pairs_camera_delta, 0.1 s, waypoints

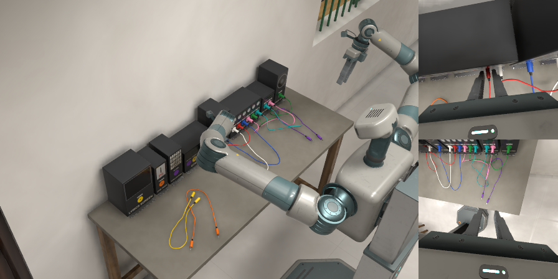R 606 -269 2142, -26 77 58, 66 -30 69, 35. L -2 55 2151, -27 52 81, 68 -50 54, 22. Base. Camera 1580, 2 -73 -69

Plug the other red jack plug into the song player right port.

R: position x=+0 y=+0 z=+0 rotation rx=+0.3 ry=+0.0 rz=-0.1 grip=-1 | L: position x=+0 y=+0 z=+0 rotation rx=+0.0 ry=-0.4 rz=-0.6 | base forward=-1 left=+0 turn_left=+0.0
